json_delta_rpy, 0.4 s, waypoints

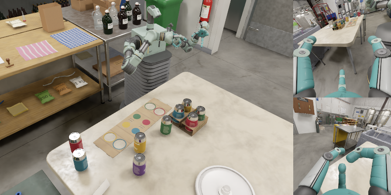R 479 -33 1278, 59 80 -8, 74 -58 -34, 9, tips 0 0 147, 16 10 109, -16 9 109. L 265 405 1094, 58 -80 -15, -77 -60 22, 141, tips 0 79 147, 68 -39 147, -68 -39 147. Base. Camera 1589 -1230 2012, -61 48 -63, 59 81 5

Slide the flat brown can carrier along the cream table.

{"right": {"position": {"x": 35.4, "y": -79.5, "z": -41.5}, "rotation": {"roll": 1.4, "pitch": 15.9, "yaw": -3.0}, "thumb": {"thumb_x": 0.0, "thumb_y": 0.0, "thumb_z": 0.1}, "index": {"index_x": 0.2, "index_y": 0.2, "index_z": -0.2}, "middle": {"middle_x": -0.2, "middle_y": 0.0, "middle_z": -0.2}}, "left": {"position": {"x": 49.2, "y": -19.9, "z": -20.2}, "rotation": {"roll": -5.0, "pitch": 17.5, "yaw": -1.7}, "grip": 0.93, "thumb": {"thumb_x": 0.0, "thumb_y": -4.8, "thumb_z": -1.1}, "index": {"index_x": -4.5, "index_y": 2.0, "index_z": -0.8}, "middle": {"middle_x": 4.5, "middle_y": 2.0, "middle_z": -0.8}}, "base": {"forward": 0.0, "left": -0.1, "turn_left": 0.0}}
